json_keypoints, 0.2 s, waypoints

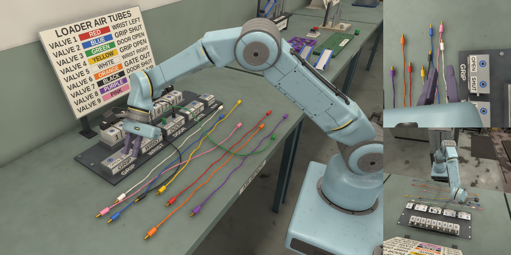R 638 283 965, 0 61 -79, 100 0 0, 19. Base. Camera 160 735 1472, 42 -71 -57, -87 -49 -3
{"arm": {"points": [638.5, 209.8, 1059.9, 618.9, 282.7, 964.6, 657.5, 282.7, 964.5]}, "base": [0.0, 0.0, 0.000]}

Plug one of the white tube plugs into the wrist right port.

{"arm": {"points": [620.8, 220.1, 994.4, 611.5, 314.9, 918.9, 650.0, 310.9, 919.0]}, "base": [0.0, -0.1, 0.000]}
